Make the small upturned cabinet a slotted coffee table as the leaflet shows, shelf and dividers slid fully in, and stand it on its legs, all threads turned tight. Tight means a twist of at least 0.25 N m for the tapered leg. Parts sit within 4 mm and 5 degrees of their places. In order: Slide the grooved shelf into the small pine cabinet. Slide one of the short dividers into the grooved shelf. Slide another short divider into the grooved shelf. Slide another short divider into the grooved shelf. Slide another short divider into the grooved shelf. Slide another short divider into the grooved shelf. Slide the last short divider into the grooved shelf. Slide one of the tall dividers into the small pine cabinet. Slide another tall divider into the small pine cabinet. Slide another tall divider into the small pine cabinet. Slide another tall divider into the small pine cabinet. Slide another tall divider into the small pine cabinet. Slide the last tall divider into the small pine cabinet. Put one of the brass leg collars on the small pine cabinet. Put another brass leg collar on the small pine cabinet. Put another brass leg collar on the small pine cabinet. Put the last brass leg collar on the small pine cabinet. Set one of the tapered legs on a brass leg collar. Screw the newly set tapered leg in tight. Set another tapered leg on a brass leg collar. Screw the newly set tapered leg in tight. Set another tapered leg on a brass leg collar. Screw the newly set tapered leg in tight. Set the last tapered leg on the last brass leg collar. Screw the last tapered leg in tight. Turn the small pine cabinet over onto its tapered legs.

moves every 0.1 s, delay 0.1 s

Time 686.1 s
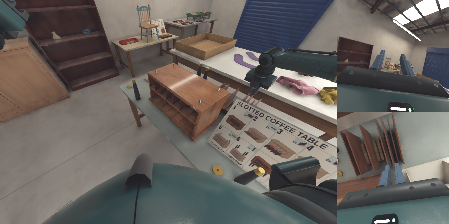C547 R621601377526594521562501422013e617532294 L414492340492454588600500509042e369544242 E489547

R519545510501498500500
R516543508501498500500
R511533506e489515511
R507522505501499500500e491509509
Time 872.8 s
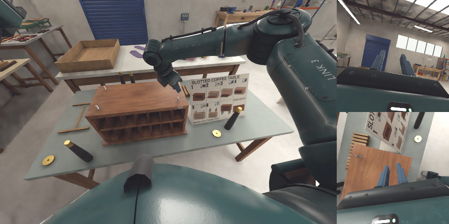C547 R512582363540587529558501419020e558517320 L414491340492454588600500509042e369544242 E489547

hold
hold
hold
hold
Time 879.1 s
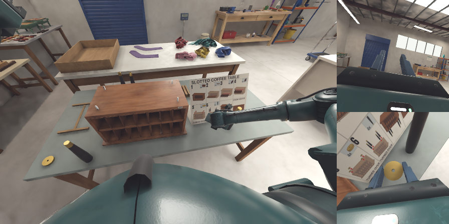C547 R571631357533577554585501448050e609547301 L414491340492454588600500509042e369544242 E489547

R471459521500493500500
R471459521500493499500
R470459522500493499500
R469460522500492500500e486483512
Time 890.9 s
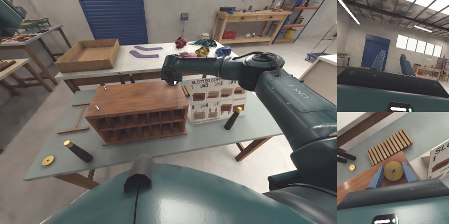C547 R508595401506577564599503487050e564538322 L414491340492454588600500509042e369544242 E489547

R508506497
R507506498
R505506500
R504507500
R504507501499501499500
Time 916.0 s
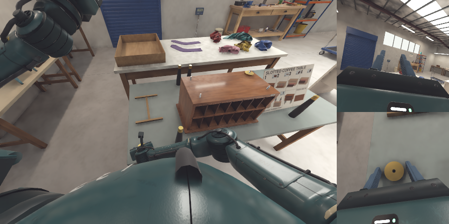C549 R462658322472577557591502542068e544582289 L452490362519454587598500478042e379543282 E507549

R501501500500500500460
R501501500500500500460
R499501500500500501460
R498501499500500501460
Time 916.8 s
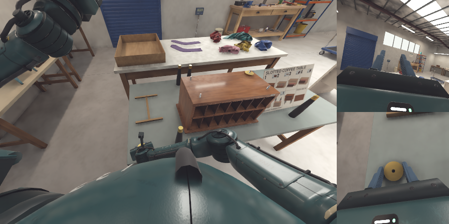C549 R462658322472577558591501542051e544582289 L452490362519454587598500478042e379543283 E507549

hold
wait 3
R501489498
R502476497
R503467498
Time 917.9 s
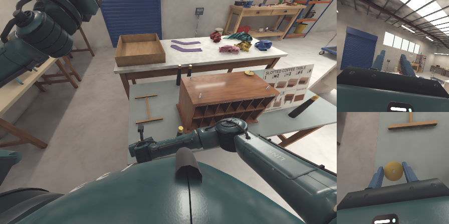C549 R467639322473577558591502540051e555572297 L452491362519454587598500478042e379543282 E507549

R532457511500504500500e532475512
R533457511500504500500e532475509
R533456511500504500500e531473507
R533456512500505499500e530473505
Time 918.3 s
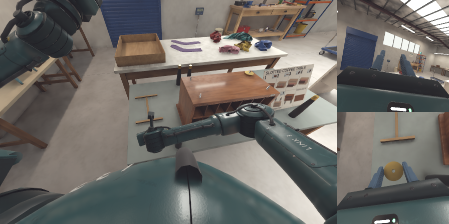C549 R481620326476577559593502536051e569561301 L452491362519454587598500478042e379543282 E507549

R534456512500505499500e531473502
R535459512500504500500e532473499
R537461513500504500500
R541464515500505500500
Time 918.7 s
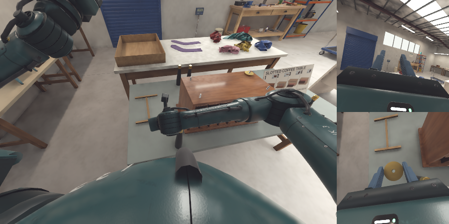C549 R496602331480577561595502530051e583550300 L452491362519454587598500478042e379543282 E507549

R544468516500505500500
R546474516500504500500e540481483
R548478516500504499500e540483480
R550483517500505499500e539487477
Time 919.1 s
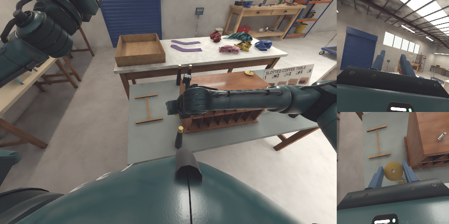C549 R515589338483577562597502524051e600542293 L452491362519454587598500478042e379544282 E507549

R552488518500505500500e537489474
R552492518500504500500
R552496517500504500500
R552498517500504500500
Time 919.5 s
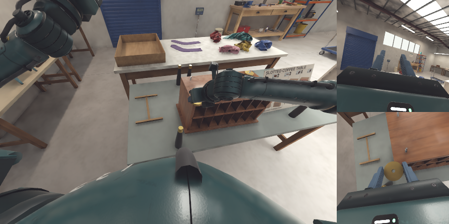C549 R537584346488577563598501517051e615538282 L452490362519454587598500478042e379543282 E507549

R553499518500504500500
R553499518500504500500e519498475
R553499518501504499500e516497477
R552499517501504499500e514497479
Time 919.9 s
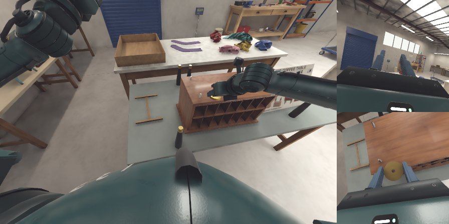C549 R561584353492577563599501511051e624538270 L452491362519454587598500478042e379543282 E507549

R552500517500504500500e511498482
R552499517500504500500e509500484
R553498517500505500500e507498488
R553499517500505500500
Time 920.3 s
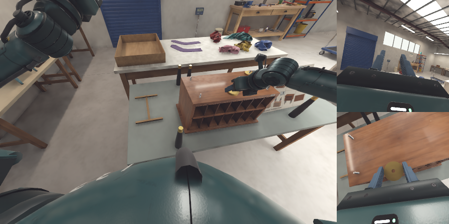C549 R583584361496577564600501506051e628538263 L452491362519454587598500478042e379543282 E507549

R552499518500504500500
R552499518500504500500
R552499517500504500500
R553498517500504499500
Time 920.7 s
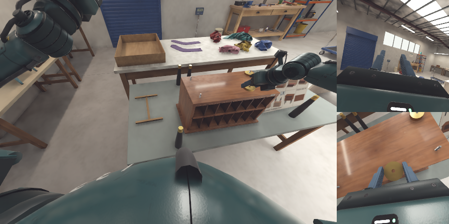C549 R607583369500577564600501499051e628538262 L452490362519454587598500478042e379543282 E507549

R552499517500504499500
R550498517501504500500e495498512
R545498516501503500500
R536497512501503499500
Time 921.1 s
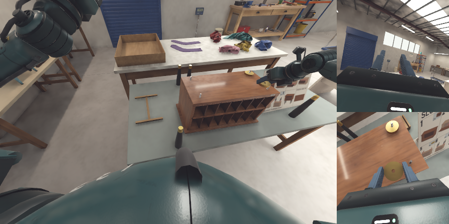C549 R629582376504577564600501493051e626538267 L452490362519454587598500478042e379543283 E507549

R523499508
R511500505500501500500
R504499502
hold
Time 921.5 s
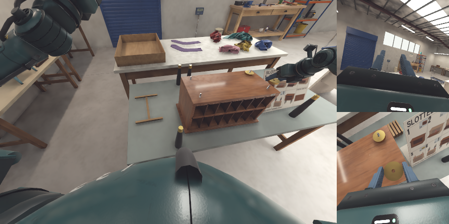C549 R638582379505577564600501491051e624538270 L452490362519454587598500478042e379543283 E507549

hold
hold
R501504499
R501509499499500501500
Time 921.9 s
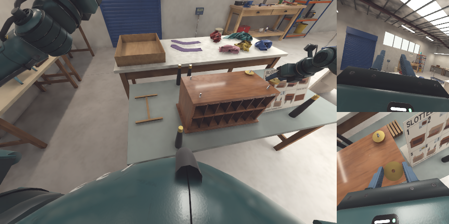C549 R639583379505577564600501491051e624539270 L452490362519454587598500478042e380543283 E507549

R501509500
R500506500
R500504500
hold
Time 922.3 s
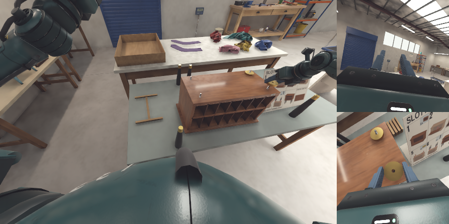C549 R639586379505577563600501491051e624540270 L452490362519454587598500478042e380543283 E507549

R500500500
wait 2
R500501499
R500503499
R499504499
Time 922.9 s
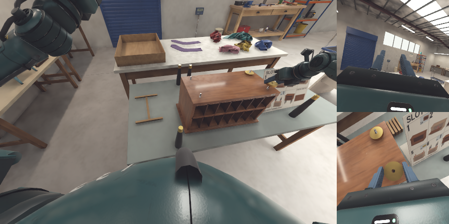C549 R639587379505577563600501491051e624540270 L452490362519454587598500478042e380543283 E507549

R499504500
R500505500
R500505500
R500507500
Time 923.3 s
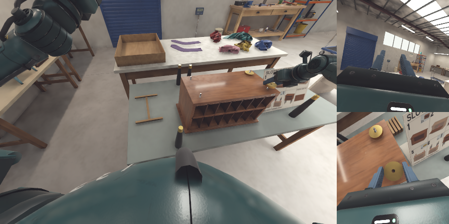C549 R639588379505577564600501491051e624541270 L452490362519454587598500478042e380543283 E507549

R500500500
hold
hold
hold
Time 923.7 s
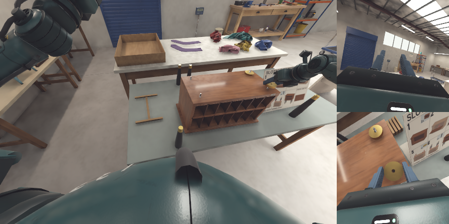C549 R639588379505577564600501491051e624541270 L452490362519454587598500478042e380543283 E507549

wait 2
R500500499
R500503499
R500505499
R500507499
R500509499
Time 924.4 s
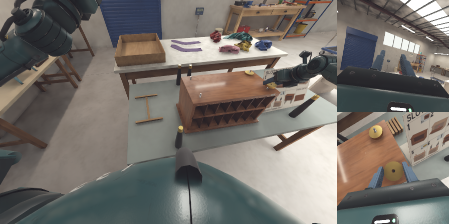C549 R639589379505577564600501491051e624542271 L452490362519454587598500478042e380543283 E507549

R499505499
R499504499
R499505499
R499506499
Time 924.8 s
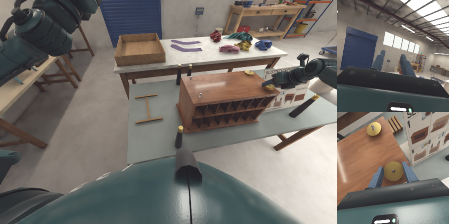C549 R639592379505577564600501491051e623543271 L452490362519454587598500478042e380543283 E507549

R499505499
R499505499
R499505499
R499505499
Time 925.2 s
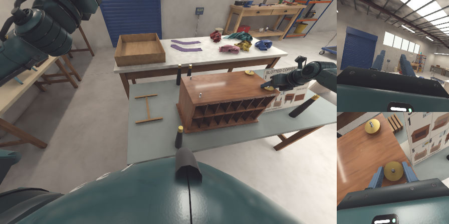C549 R639594379505577564600501491051e623544271 L452490362519454587598500478042e380543283 E507549

hold
R500500500500500500500
hold
hold
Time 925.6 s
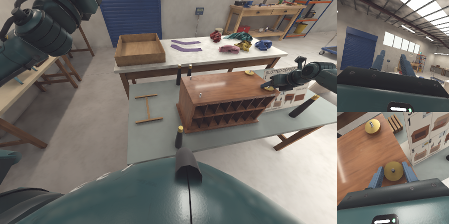C549 R639594379505576564600501491051e623544271 L452490362519454587598500478042e380543283 E507549

hold
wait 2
R500501499499500501517
hold
R500501499
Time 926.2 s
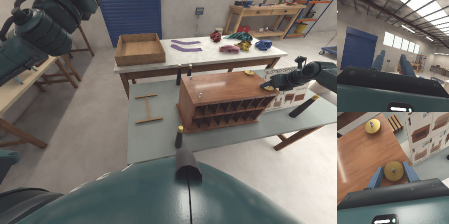C549 R639594379505577564600502491064e623544271 L452490362519454587598500478042e380543283 E507549

hold
R501499499
R501489498
R500476497
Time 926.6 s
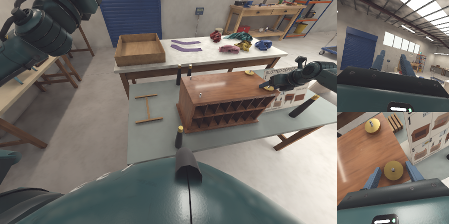C549 R639592378505577563600501491068e624543270 L452490362519454587598500478042e379543283 E507549

R500463496
R500455496
R500453498
R500457500
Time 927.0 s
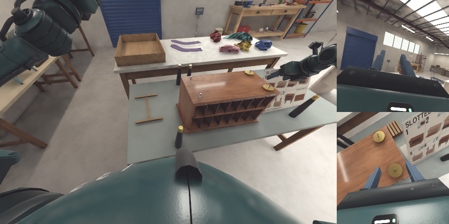C549 R639574377505577564600502491068e625537268 L452490362519454587598500478042e380543283 E507549

R500467501
R500478500e498488502
R500490500
hold
